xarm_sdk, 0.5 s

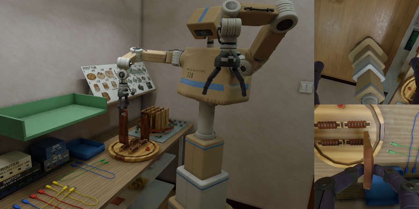R 412 -345 320, 2 1 -100, 89 45 2, 7, tips 0 -9 145, 0 14 146. L 336 401 561, 0 0 -100, 77 -64 0, 126, tips 0 75 146, 0 -74 147. Base. Camera 1030 982 716, -54 -81 -24, -84 55 2
right.set_servo_cartesian([412.3, -344.6, 320.0, 178.8, -0.1, 116.6])
right.set_gripper_position(45)
right.move_thumb(0.0, -9.1, 145.2)
right.move_index(0.0, 14.2, 146.0)
left.set_servo_cartesian([335.5, 401.0, 560.8, 180.0, 0.0, 50.0])
left.set_gripper_position(850)
left.move_thumb(0.0, 74.6, 146.0)
left.move_index(0.0, -74.0, 146.6)
base.move(0.0, 0.0, 0.0)

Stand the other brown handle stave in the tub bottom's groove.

right.set_servo_cartesian([451.5, -292.6, 281.0, 178.2, 0.0, 119.8])
right.set_gripper_position(0)
right.move_thumb(0.0, 20.0, 127.1)
right.move_index(0.0, -30.8, 113.0)
left.set_servo_cartesian([335.4, 402.1, 560.6, 179.9, 0.0, 50.0])
